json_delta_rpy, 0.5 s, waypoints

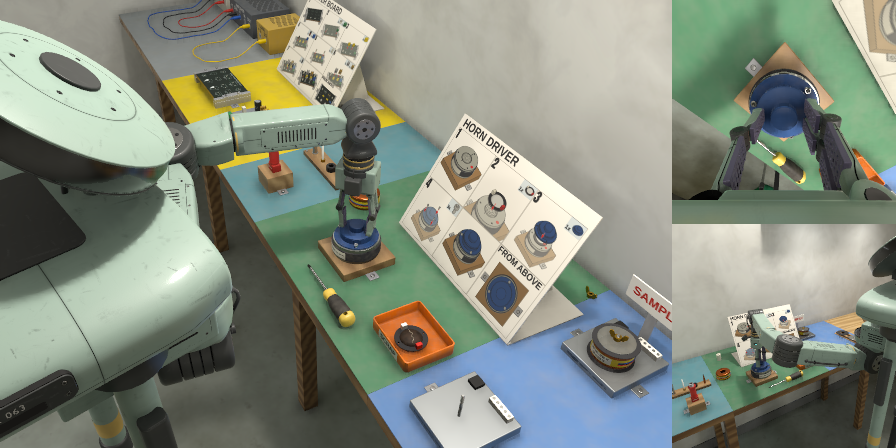R 716 179 99, 0 0 -100, 53 -85 0, 50. Base. Camera -5 -594 924, 51 60 -62, 76 -65 0

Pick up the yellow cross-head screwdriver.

{"arm": {"position": {"x": -36.5, "y": -29.4, "z": 22.3}, "rotation": {"roll": 0.0, "pitch": -0.1, "yaw": 10.1}}}
